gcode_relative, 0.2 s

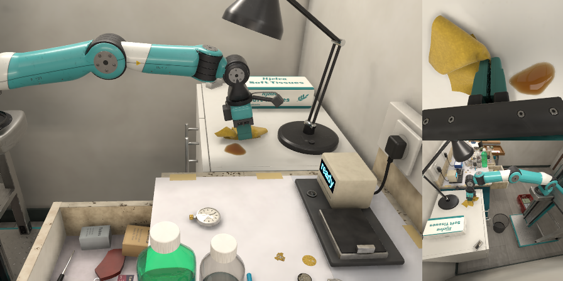R 921 -99 818, 20 -1 -98, -4 -100 0, 2. Camera 759 -980 1318, 7 86 -51, 100 -6 3

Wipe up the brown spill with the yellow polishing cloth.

G91 G1 X1.4 Y-1.7 Z-2.1 A0.0 B0.0 C0.0 S1.8
